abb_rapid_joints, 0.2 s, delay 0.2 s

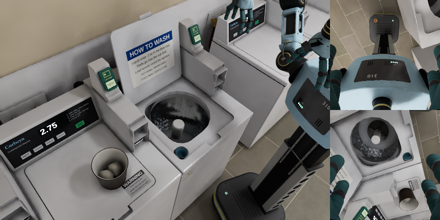R joints 27 136 2 95 -41 114 95, 278 -419 1524, 2 1 -100, -1 100 1, 98, tips 19 -56 132, 19 57 132, -19 57 132, -19 -57 132. L joints 162 4 -106 62 -20 115 -25, 285 -9 1602, 0 0 -100, 0 -100 0, 112, tips 19 66 131, 19 -66 131, -19 -66 131, -19 66 131. Torso joints 922. Camera 965 400 2127, -28 -58 -77, -93 35 7
T_ROB_R: MoveAbsJ [27.4,135.9,2.0,95.3,-41.3,113.5,94.9], vmax, fine, tool0;
T_ROB_R: g_MoveTo 97.6;
T_ROB_R: Set_thumb [18.6,-56.4,131.6];
T_ROB_R: Set_index [18.6,57.4,131.8];
T_ROB_R: Set_middle [-18.6,57.4,131.8];
T_ROB_R: Set_ring [-18.6,-57.4,131.8];
T_ROB_L: MoveAbsJ [162.2,3.7,-105.8,61.9,-20.1,115.1,-25.4], vmax, fine, tool0;
T_ROB_L: g_MoveTo 111.7;
T_ROB_L: Set_thumb [18.6,66.1,131.0];
T_ROB_L: Set_index [18.6,-66.2,131.0];
T_ROB_L: Set_middle [-18.6,-66.2,131.0];
T_ROB_L: Set_ring [-18.6,66.1,131.0];
Set_torso [921.7];

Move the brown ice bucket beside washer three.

T_ROB_R: MoveAbsJ [36.8,121.8,-3.3,109.4,-50.5,88.3,93.2], vmax, fine, tool0;
T_ROB_R: g_MoveTo 67.4;
T_ROB_R: Set_thumb [18.6,-40.1,131.3];
T_ROB_R: Set_index [18.6,41.1,131.5];
T_ROB_R: Set_middle [-18.6,41.1,131.5];
T_ROB_R: Set_ring [-18.6,-41.1,131.5];
T_ROB_L: MoveAbsJ [162.2,3.6,-105.8,61.8,-20.1,115.2,-25.4], vmax, fine, tool0;
